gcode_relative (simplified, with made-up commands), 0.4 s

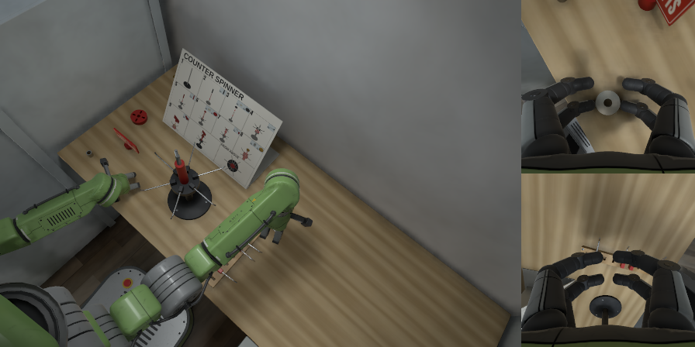R 529 -339 987, 1 -8 -100, -98 -17 1, 11, tips 18 -14 131, 18 14 131, -18 14 130, -18 -14 130. L 400 193 830, 28 37 -88, 79 -61 0, 35, tips 18 25 131, 18 -26 131, -18 -26 131, -18 26 131. Base. Camera 224 -389 1938, 40 17 -90, 54 -84 8

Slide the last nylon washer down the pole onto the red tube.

T1 G91 G1 X0.0 Y0.0 Z0.0 A0.0 B0.0 C0.0 S11.0
T2 G91 G1 X0.0 Y0.0 Z0.0 A0.0 B0.0 C0.0 S24.4
T2 M100 (index) 0.0 3.0 0.0
T2 M100 (middle) 0.0 1.8 0.0
T2 M100 (ring) 0.0 -0.5 -1.0
